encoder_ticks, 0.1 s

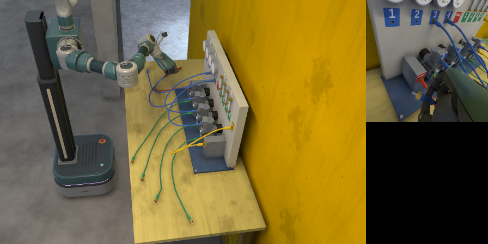R joints 95 39 -94 112 -129 94 -47, 586 -98 156, 31 23 -92, 59 -81 -1, 2, tips 19 35 106, 19 57 107, 6 46 62, -10 43 56, -22 42 51. Torso joints 623. Base. Camera 345 -1707 1295, 14 72 -68, 99 -15 5
3128,2492,974,3321,583,3121,1517,2,19,35,106,19,57,107,6,46,62,-10,43,56,-22,42,51,623,0,0,2048

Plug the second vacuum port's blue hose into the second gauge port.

3146,2456,986,3220,611,3181,1545,0,19,44,101,20,49,103,6,45,62,-10,43,56,-22,42,51,623,0,0,2048
